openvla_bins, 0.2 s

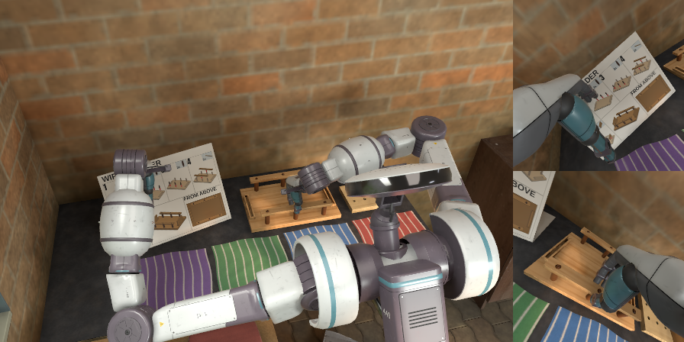R 142 125 1691, 2 77 64, -22 -62 75, 23, tips 21 34 153, 30 77 154, 6 78 154. L -355 75 1513, 1 77 63, 22 62 -76, 119, tips 21 14 152, 30 -130 154, 6 -130 154. Base. Camera 1261, -1 -77 -63

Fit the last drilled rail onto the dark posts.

128 128 128 128 128 128 56 128 126 128 128 130 128 128 130 128 128 128 128 128 128 128 255 128 128 128 128 128 128 128 128 128 128 128 128
